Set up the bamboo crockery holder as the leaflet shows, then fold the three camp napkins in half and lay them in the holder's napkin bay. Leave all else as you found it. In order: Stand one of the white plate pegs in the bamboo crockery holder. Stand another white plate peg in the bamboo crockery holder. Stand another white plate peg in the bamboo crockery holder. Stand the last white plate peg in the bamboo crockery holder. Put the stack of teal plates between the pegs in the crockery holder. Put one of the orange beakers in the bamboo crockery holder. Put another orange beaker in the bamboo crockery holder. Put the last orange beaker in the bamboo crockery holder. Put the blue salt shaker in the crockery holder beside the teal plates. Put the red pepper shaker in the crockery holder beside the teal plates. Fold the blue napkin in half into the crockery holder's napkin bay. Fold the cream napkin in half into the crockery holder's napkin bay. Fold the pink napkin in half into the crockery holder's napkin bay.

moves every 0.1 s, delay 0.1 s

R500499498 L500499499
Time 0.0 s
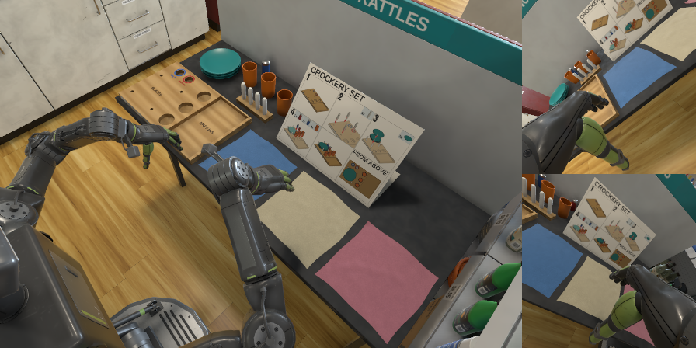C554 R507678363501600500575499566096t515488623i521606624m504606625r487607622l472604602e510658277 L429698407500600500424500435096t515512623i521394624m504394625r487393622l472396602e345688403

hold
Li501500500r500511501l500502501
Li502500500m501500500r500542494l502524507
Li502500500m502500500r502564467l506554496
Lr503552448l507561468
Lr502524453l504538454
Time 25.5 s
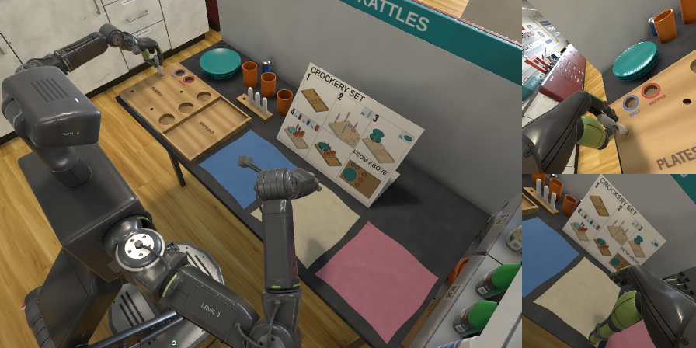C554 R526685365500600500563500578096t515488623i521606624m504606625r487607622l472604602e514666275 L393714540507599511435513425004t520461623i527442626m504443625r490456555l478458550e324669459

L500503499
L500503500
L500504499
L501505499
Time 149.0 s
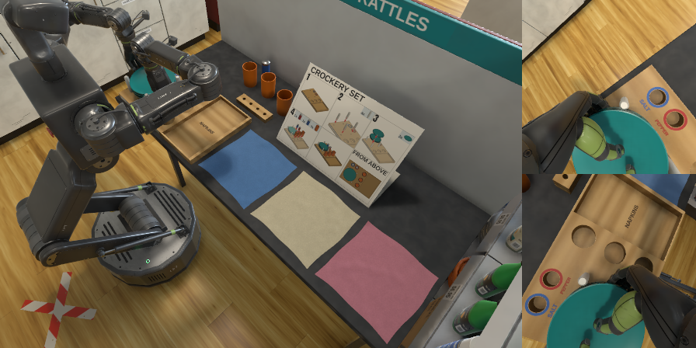C554 R406714508469577556550563441066t515506625i521587626m504588625r487589622l473589609e462660447 L390714528551576459550436442066t515494625i521413625m504412625r487411622l472409609e308670558

R500502498i500500499l500501500 L500502498l501500500
R499502498 L500502499r500502500l500501500
R499502499 L500502499
R500502499l499502499 L500502499
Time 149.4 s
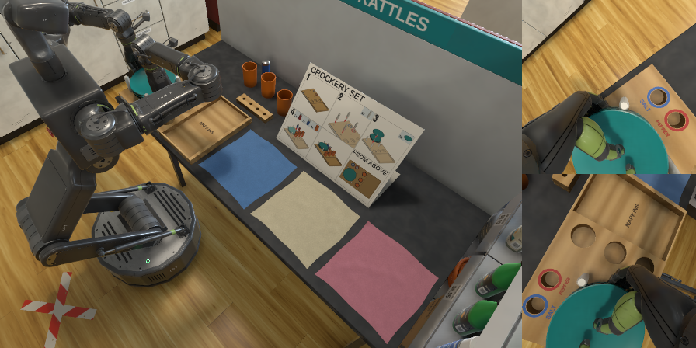C554 R406716507469577556550563441066t515506625i521587625m504588625r488588622l473590609e462661447 L390716528551576459550436442067t515494625i521413625m504412625r487411622l472409608e308670558

R500502499l500501500 L500502498r500502500l500502501
R500502498 L500502498l501503501
R500501498m501498500r499500500 L500501498r500503499l501502501
R500501499 L500501498i500500499
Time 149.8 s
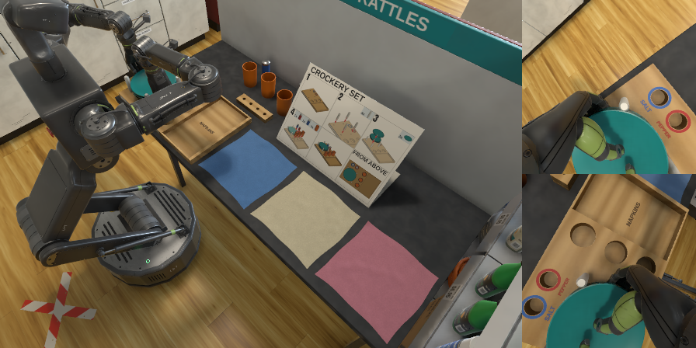C554 R406717507469577556550563441066t515506625i521587625m504588625r488588622l473591609e462661447 L390717528551576459550436442066t515494625i521413625m504412625r487411622l472410609e308671558

R499501499l500499500 L500501499i500499500
R499501499r500499500 L500501499i500499500r500502500
Ri500500501 L500500499l500501500
R500500499m500497500l500498501
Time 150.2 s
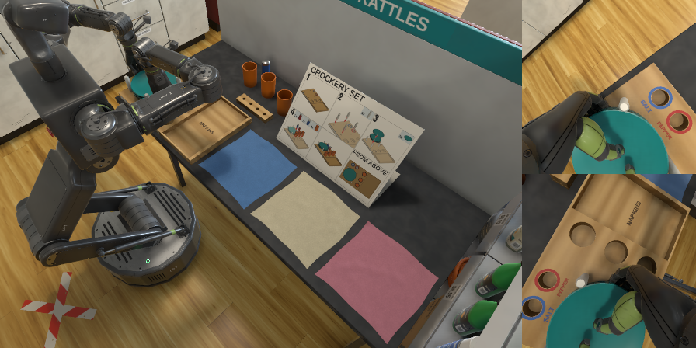C554 R406718508469577556550563441067t515506625i521588625m505588625r487588622l473590609e462662447 L390718528551576459550436442067t515494625i521412625m504412625r487412621l473410609e308671558

Rl499500500 Ll499499500
L500499498l499499500
Rm499498500
Ll499499500
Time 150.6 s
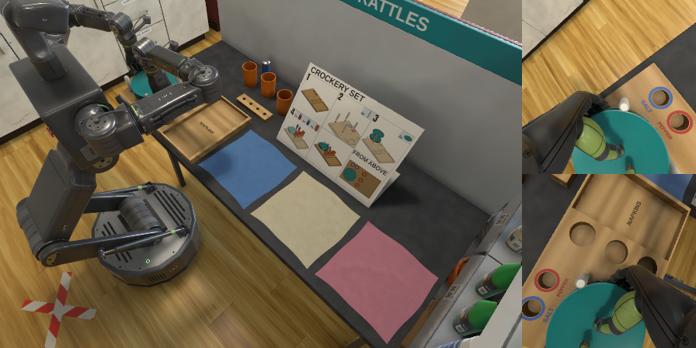C554 R406718508469577556550563441066t515506625i521588626m505587625r487588622l473589609e462662447 L390718528551576459550436442067t515494625i521412625m504412625r487412621l472410609e308671558

hold
Rl500502499
Ri500500499m500499500 Lr500502501
Rl500503499
Rl499503499
R501499498 L499498500m501500500
R502499496m500499500l499503499 L498498501l501500500
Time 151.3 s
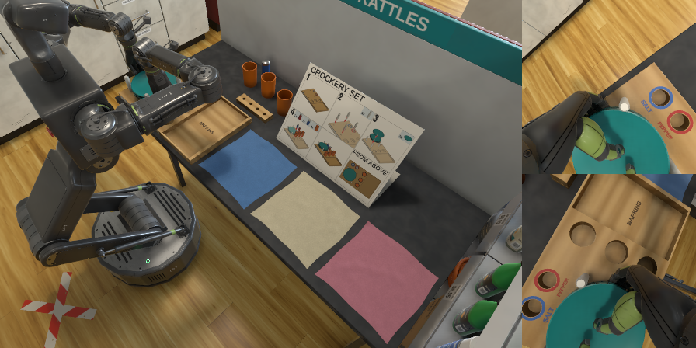C554 R406718508469577556550563441066t515506625i521587625m504587625r487588622l473590609e462662447 L390718528551576459550436442067t515494625i521412625m504412625r487412622l472409609e307671558

R503499495m501500500l500502499 L497499502
R503499494m500501500l500501500 L496499503r501502499
R504499494 L496498504
R504499494 L496499503r500500499
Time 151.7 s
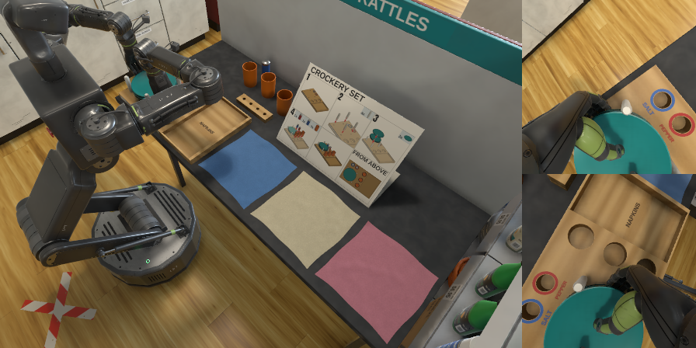C554 R408718506469577556550563441066t515506625i521587625m504587625r487588622l473590609e464662445 L388718530551576459550436442067t515494625i521412625m504412625r488414622l473410609e305671557

R504499494 L496499503r500498500
R504499495 L496499503
R504499495 L496498503
R503498495 L496498503
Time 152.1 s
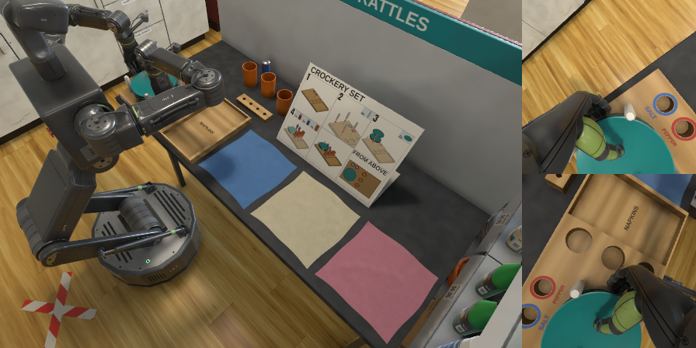C554 R409718504469577556550563441066t515506625i521587625m504587625r487588622l473590609e465662443 L386718532551576459550436442067t515494625i521412625m504412625r488412622l473410609e302671556

R502496495 L497497502
R502494496 L498495500
R502494497 L498493500
R501494498 L499493500
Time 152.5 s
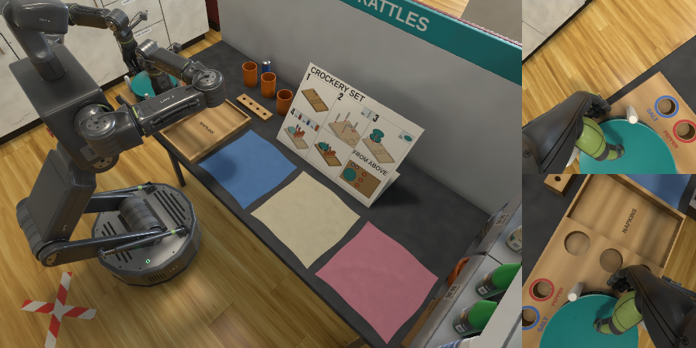C554 R410716503469577556550563441066t515506625i521587625m504587625r487588622l473590609e466661442 L385717533551576459550436442067t515494625i521412625m504412625r488412622l473410609e301670556

R500493499 L500493500
R500493499 L500493499
R500493499 L500493498
R500494498 L500493498
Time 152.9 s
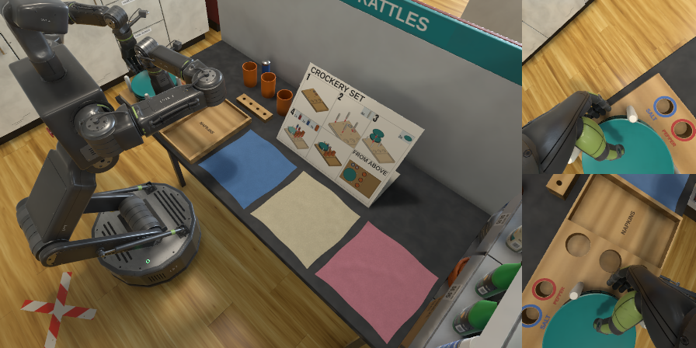C554 R410714503469577556550563441066t515506625i521587625m504587625r487588622l473590609e466660442 L385714533551576459550436442067t515494625i521412625m504412625r488412622l473410609e301669556

R500494498 L500493499
R500493499 L499493499
R500493499 L499493499
R500493499 L500493499
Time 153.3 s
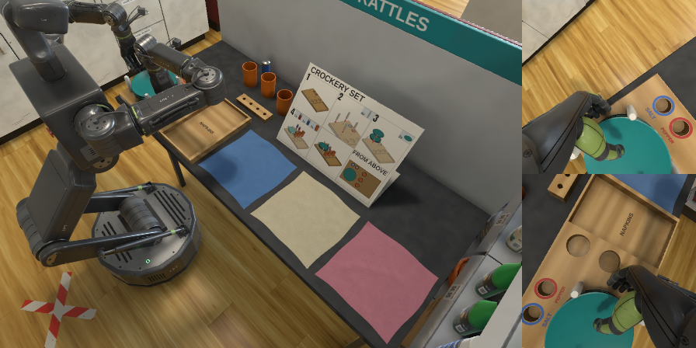C554 R410712503469577556550563441066t515506625i521587625m504587625r487588622l473590609e466658441 L385712533551576459550436442067t515494625i521412625m504412625r488412622l473410609e301669556

R500493499 L500493499e501495500
R501493499 L500493499e500495500
R500494498 L500493499
R500494498 L500494498
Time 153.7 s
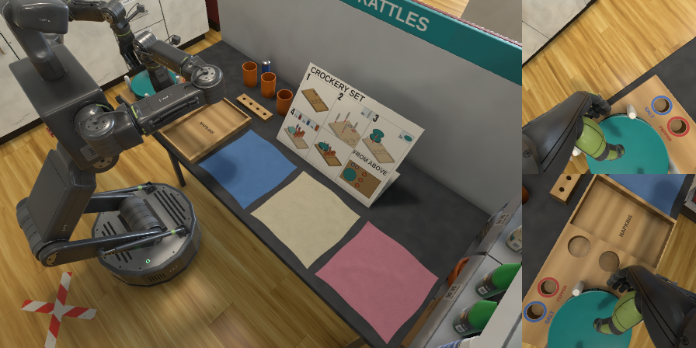C554 R410709503469577556550563440066t515506625i521587625m504587625r487588622l473590609e466657441 L385709533551576459550436442067t515494625i521412625m504412625r488412622l473410609e301667556

R500493499 L500493499
R500493499 L500493499
R500493499 L500493499
R500493499 L500493498
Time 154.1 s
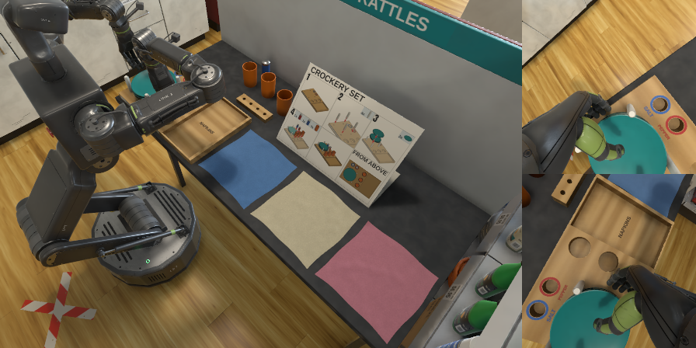C554 R411707503469577556550563440066t515506625i521587625m504587625r487588622l473590609e466656441 L385707533551576459550436442067t515494625i521412625m504412625r488412622l473410609e302666556

R500493499 L500493499
R500494499 L500493499
R500494499 L500493499
R500493498 L500493499
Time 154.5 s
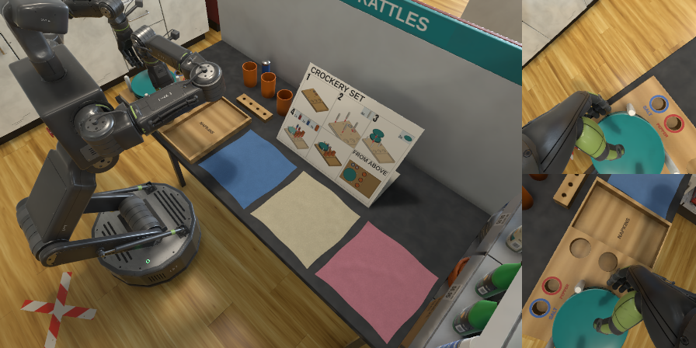C554 R411704503469577556550563440066t515506625i521587625m504587625r487588622l473590609e466654441 L385704533551576459550436442067t515494625i521412625m504412625r488412622l473410609e302666556

R500493498 L500493499
R500493498 L500493498
R500493499 L500493498
R500493499 L500493499
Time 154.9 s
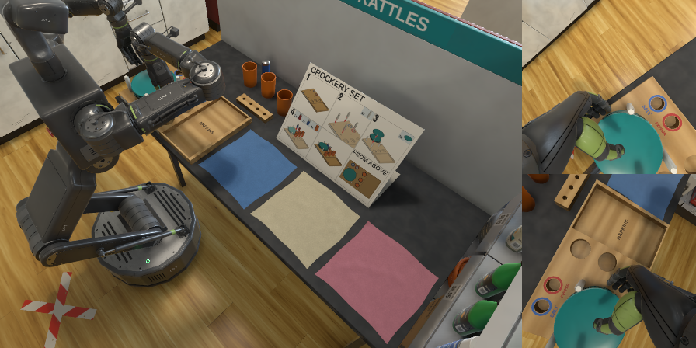C554 R411701503469577556550563440066t515506625i521587625m504587625r487588622l473590609e466653441 L385702533551576459550436442067t515494625i521412625m504412625r488412622l473410609e303665557

R500494499 L500494499
R500494499 L500494499
R500493499 L500493498
R500493498 L499493498
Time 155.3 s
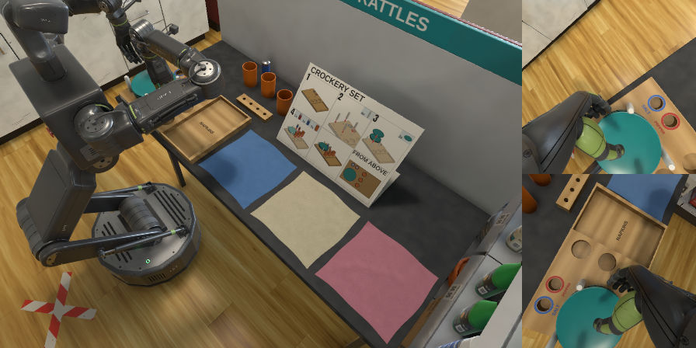C554 R411699503469577556550563441066t515506625i521587625m504587625r487588622l473590609e465652441 L385699533551576459550436442067t515494625i521412625m504412625r488412622l473410609e303664557

R500493498 L499493499
R500494499 L500493499
R500494499 L500493499
R500493499 L500493499
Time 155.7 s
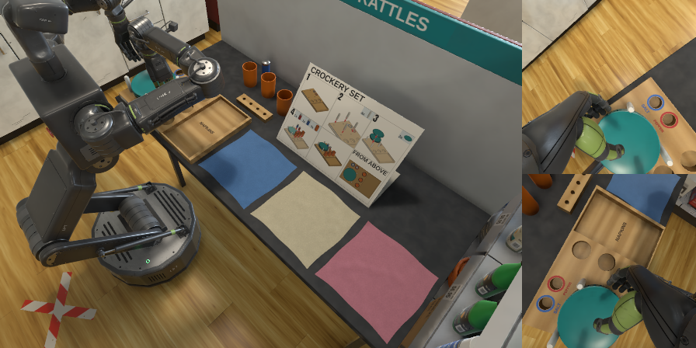C554 R411697503469577556550563441066t515506625i521587625m504587625r487588622l473590609e465650441 L385697533550576459550436442067t515494625i521412625m504412625r488412622l473410609e304664557

R500493498 L500493499
R500493498 L500493498
R500493499 L500493498
R500494499 L500494499
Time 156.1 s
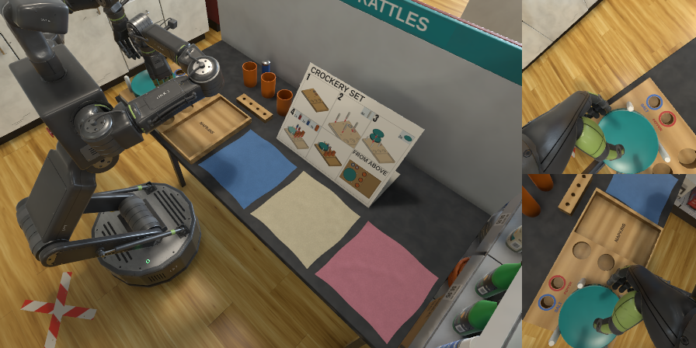C554 R411694502469577556550563441066t515506625i521587625m504587625r487588622l473590609e465649440 L385695533551576459550436442067t515494625i521412625m504412625r488412622l473410609e304663557

R500496499 L500496499
L500497499
hold
hold
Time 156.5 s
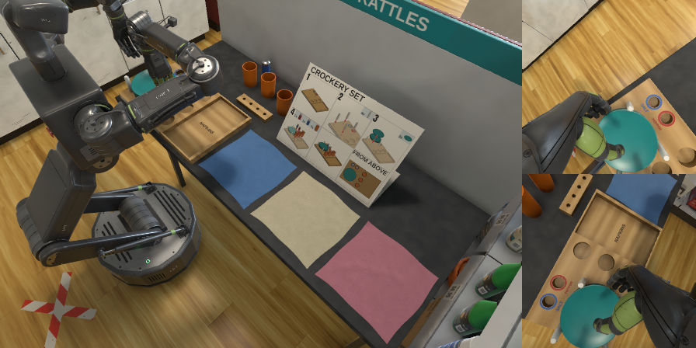C554 R411693503469577556550563441066t515506625i521587625m504587625r487588622l473590609e465649440 L385693534551576459550436442067t515494625i521412625m504412625r488412622l473410609e304663557

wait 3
Rt500496500i501504501m500503500r500496500l500499500
Rt500490500i501508501m501508500r500480493l502486502
Rt500485499i502514500m502514500r502458474l504463494
Rt500485498i502514498m502515500r503458452l507449469
Rm502511500r503475457l505465452
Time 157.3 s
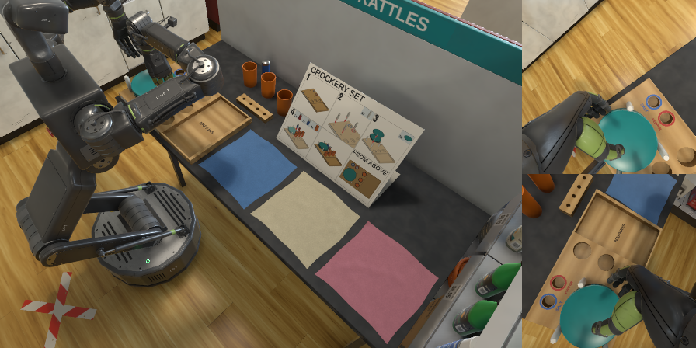C554 R411693503469577556550563440090t515494624i523600626m505598626r487555606l475563608e465649440 L385693534551576459550436442067t515494625i521412625m504412625r488412622l473410609e304663557

Ri501504499r502493472l502488459
Rr500500490l500501482
Rr500500495l501500496
Rl500500498
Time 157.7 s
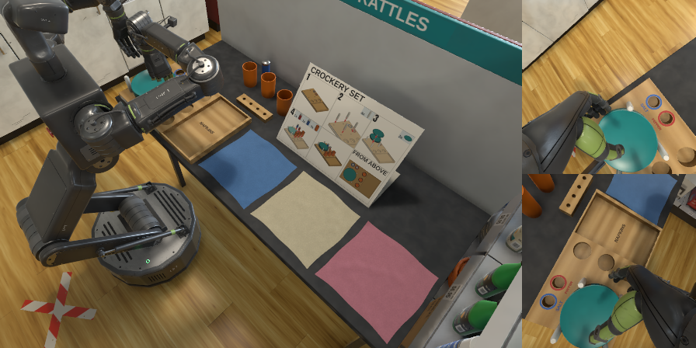C554 R411693503469577556550563440096t515488623i524606624m507606626r490540568l479539562e465649440 L385693534551576459550436442067t515494625i521412625m504412625r488412622l473410609e304663557

hold
Rl500501498
hold
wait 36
R505498498499498500500t500504501i500497501m500498500
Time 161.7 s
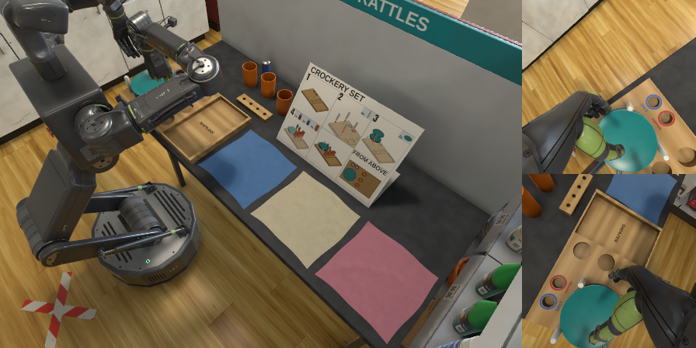C554 R411693503469577556550563441096t515488623i524606624m507606626r490540566l479539560e465649440 L385693534551576459550436442067t515494625i521412625m504412625r488412622l473410609e304663557

R511497497498497499500t500508502i500492501m500496500
R519497497497495497500m500496500
R524496497497493496500m500496500
R531495497496491496500t500502500m500496500
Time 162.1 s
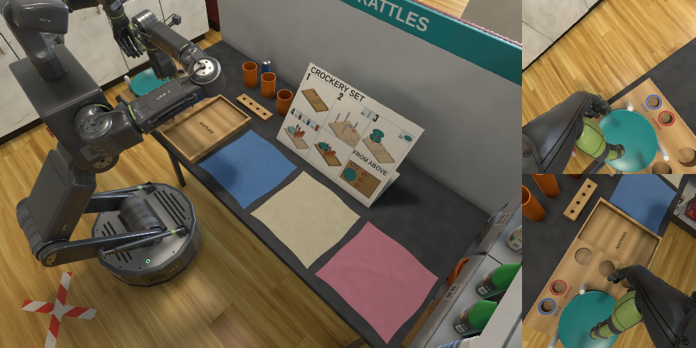C554 R418692502468580550556559442090t515495625i524598625m507602626r490540566l479539560e467648437 L385693534551576459550436442067t515494625i521412625m504412625r488412622l473410609e304663557

R536495496495489495500t500504501i500498501m500499500r500500499l500500499e505490485
R538495496495489494500t500500499i500501500m500498500r500501500l500500499e504484483
R538495496495489494500t500499500i500501500l501500500e503487485
R538495496495489494500i500501500r500500501l500500501e501486487
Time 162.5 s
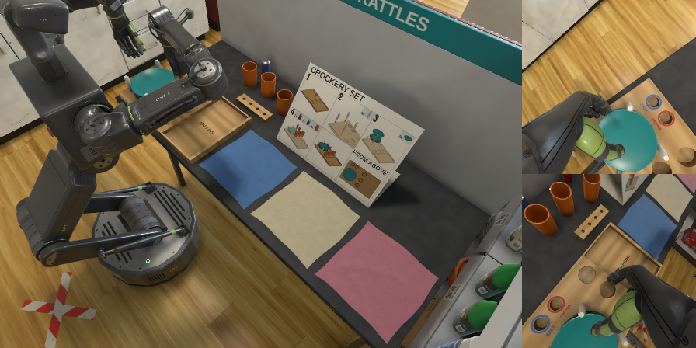C554 R434691501467586539570550448087t515496624i524598626m506599625r490540566l479539559e469644430 L385693533551576459550436442067t515494625i521412625m504412625r488412622l473410609e304663557

R538495496495489494500e501487487
R538495496495489494500e501492491
R538497496495489494500
R538497496495489494500
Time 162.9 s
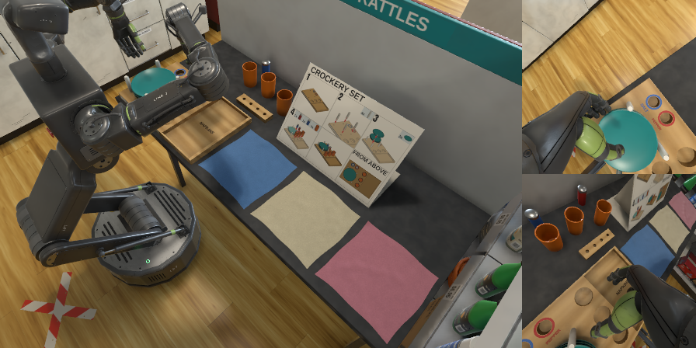C554 R451690499470591527581540457088t515495625i524598626m506598625r490540567l478539560e470640426 L385693534551576459550436442067t515494625i521412625m504412625r488412622l473410609e304663557

R538498496495488494500
R537499496495488494500
R537501496495489494500
R537502496496489494500
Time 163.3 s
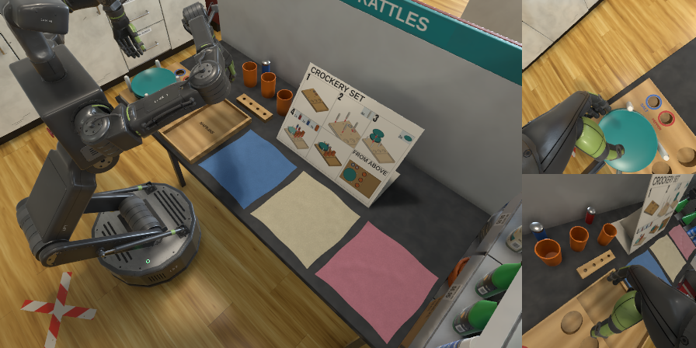C554 R467690498474595514591529470088t515495625i524598626m506598625r490540567l478539560e471641423 L385693534551576459550436442067t515494625i521412625m504412625r488412622l473410609e304663557

R538503496498489494500
R537503496499490494500
R537504495499490494500
R537506495499490494500
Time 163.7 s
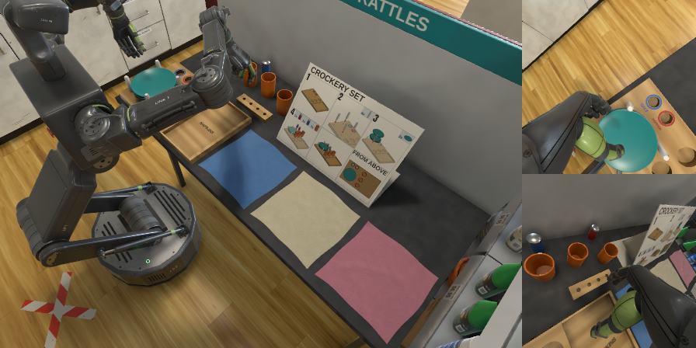C554 R484691497480598508596521484088t515495625i524598626m506598625r490540567l478539560e472643420 L385693534551576459550436442067t515494625i521412625m504412625r488412622l473410609e304663557

R536507496500490494500
R536508496499490494500
R536508496499490494500
R536508496499490495500
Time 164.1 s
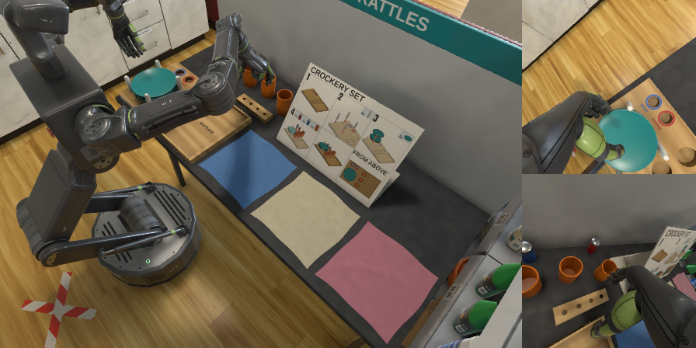C554 R500695496487599503599513498088t515495625i524598626m506598625r490540567l478539560e474646417 L385693534551576459550436442067t515494625i521412625m504412625r488412622l473410609e304663557

R536509496499490495500
R536509496500490494500
R535508496500490494500
R531507496500491495500
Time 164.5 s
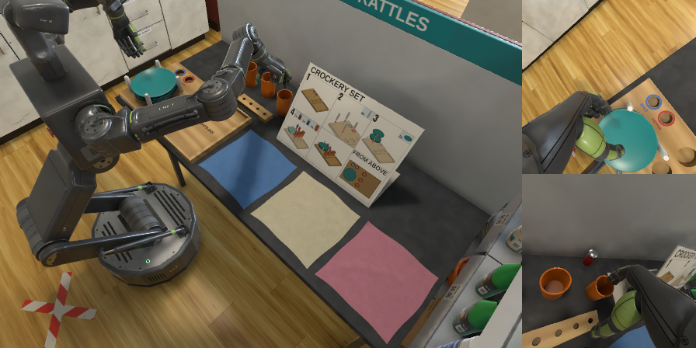C554 R516699495495600501599505514088t515495625i524598626m506598625r490540567l478539560e475649416 L385693533551576459550436442067t515494625i521412625m504412625r488412622l473410609e304663557

R526506496499493496500
R519504497500495496500
R512503498500496497500
R506501498
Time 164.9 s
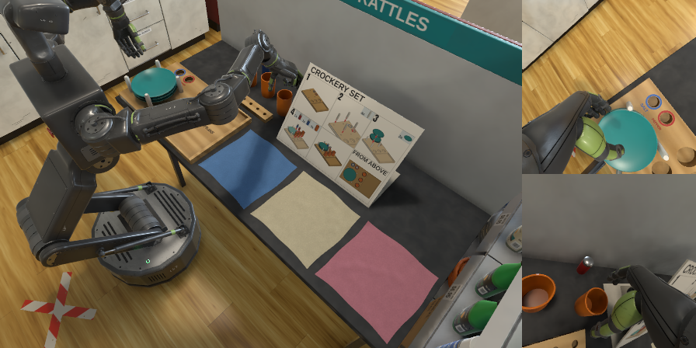C554 R525702494500600499598501522088t515495625i524598626m506598625r490540567l478539560e476652415 L385693533551576459550436442067t515494625i521412625m504412625r488412622l473410609e304663557

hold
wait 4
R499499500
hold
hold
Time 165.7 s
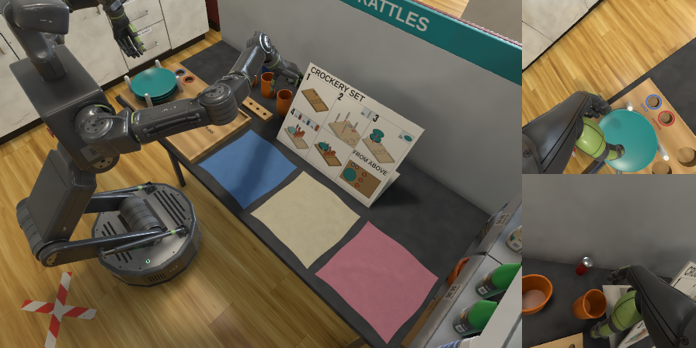C554 R525702494500600499597500522088t515495625i524598626m506598625r490540567l478539560e476652416 L385693533551576459550436442067t515494625i521412625m504412625r488412622l473410609e304663557

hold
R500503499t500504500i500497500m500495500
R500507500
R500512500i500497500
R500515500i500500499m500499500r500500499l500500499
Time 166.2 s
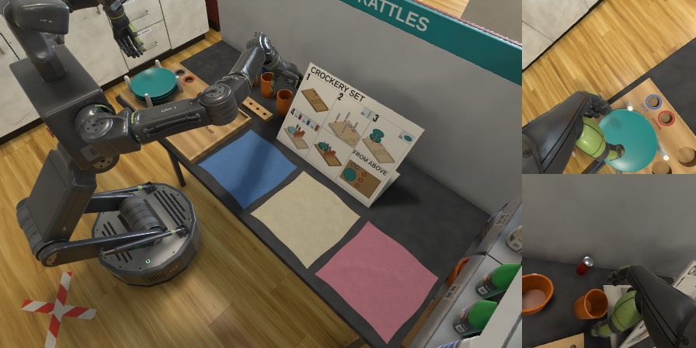C554 R526704495500600499597500522081t515499625i524595626m506594625r490540567l478539560e476653416 L385693533551576459550436442067t515494625i521412625m504412625r488412622l473410609e304663557

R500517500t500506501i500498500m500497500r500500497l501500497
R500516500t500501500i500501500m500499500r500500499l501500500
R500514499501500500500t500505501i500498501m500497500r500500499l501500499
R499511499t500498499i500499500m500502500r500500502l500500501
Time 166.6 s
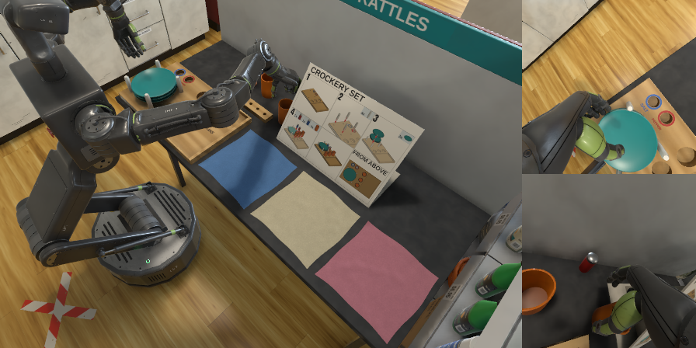C554 R526712495500600499597500522077t515502625i524595626m506592625r490540565l479539559e476657416 L385693533550576459550436442067t515494625i521412625m504412625r488412622l473410609e304663557

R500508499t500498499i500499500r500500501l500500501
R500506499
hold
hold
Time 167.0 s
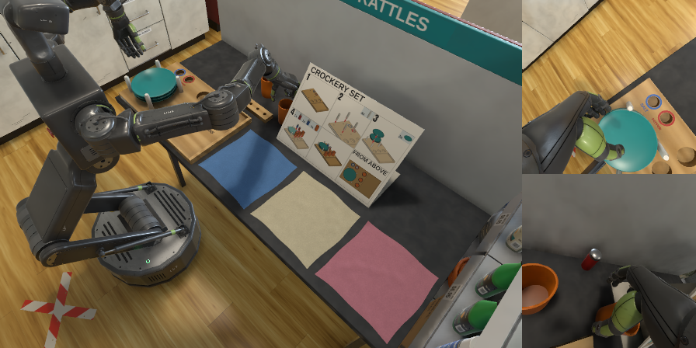C554 R526715495500600500597500522079t515500624i524593626m506594625r490540566l479539560e477658416 L385693533551576459550436442067t515494625i521412625m504412625r488412622l473410609e304663557

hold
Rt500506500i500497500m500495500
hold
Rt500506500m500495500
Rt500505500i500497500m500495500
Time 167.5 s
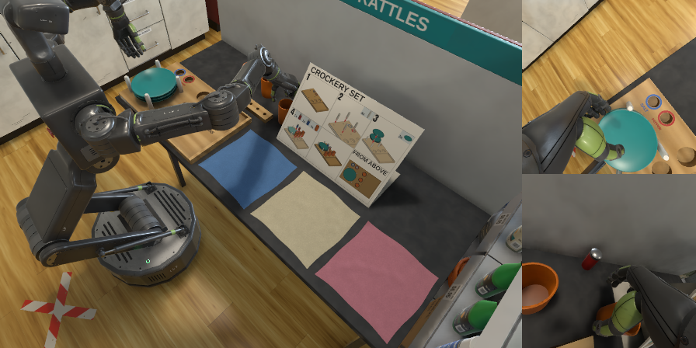C554 R526715495500600500597500522071t515505624i524591626m506590625r490540566l479539560e477658416 L385693533551576459550436442067t515494625i521412625m504412625r488412622l473410609e304663557

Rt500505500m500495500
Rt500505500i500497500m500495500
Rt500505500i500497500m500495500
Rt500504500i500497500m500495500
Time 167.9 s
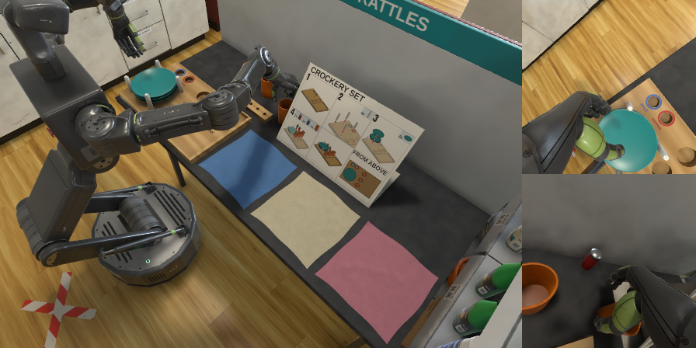C554 R526715495500600500597500522061t515510624i524588626m506584626r490540566l479539560e477658416 L385693533551576459550436442067t515494625i521412625m504412625r488412622l473410609e304663557

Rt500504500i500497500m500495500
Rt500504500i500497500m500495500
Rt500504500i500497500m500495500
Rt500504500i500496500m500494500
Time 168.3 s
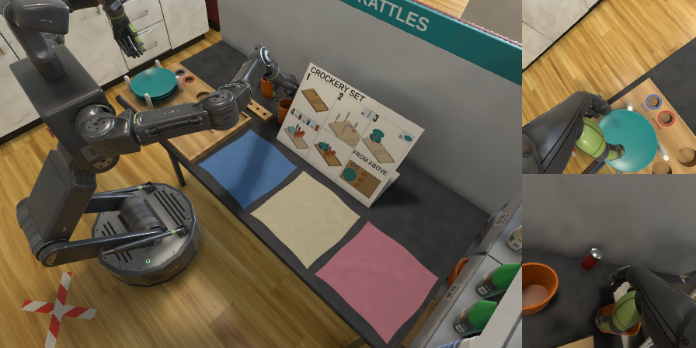C554 R526715495500600500597500522051t515515624i524584626m506578626r490540566l479539560e477658416 L385693533551576459550436442067t515494625i521412625m504412625r488412622l473410609e304663557

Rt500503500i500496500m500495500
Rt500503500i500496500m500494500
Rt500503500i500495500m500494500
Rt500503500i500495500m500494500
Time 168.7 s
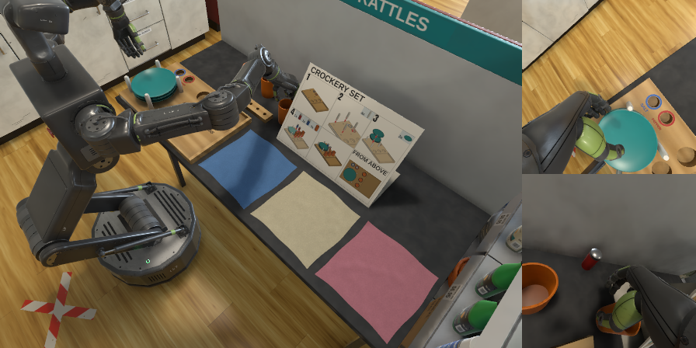C554 R526715495500600500597500522043t515519624i524580626m506572626r490540566l479539560e477658416 L385693533551576459550436442067t515494625i521412625m504412625r488412622l473410609e304663557

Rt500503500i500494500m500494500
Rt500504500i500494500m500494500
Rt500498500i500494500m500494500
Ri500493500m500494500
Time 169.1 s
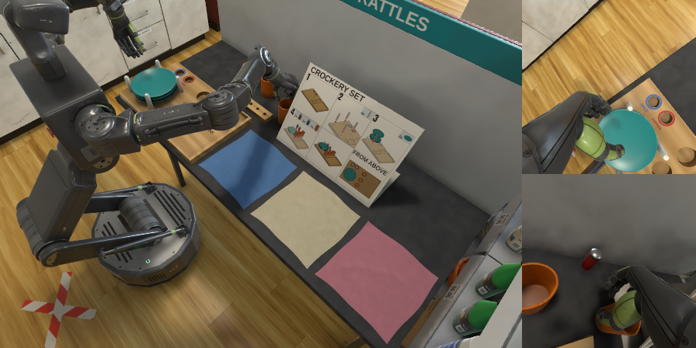C554 R526715495500600500597500522030t515523624i524572626m506563626r490540566l479539560e477658416 L385693533551576459550436442067t515494625i521412625m504412625r488412622l473410609e304663557

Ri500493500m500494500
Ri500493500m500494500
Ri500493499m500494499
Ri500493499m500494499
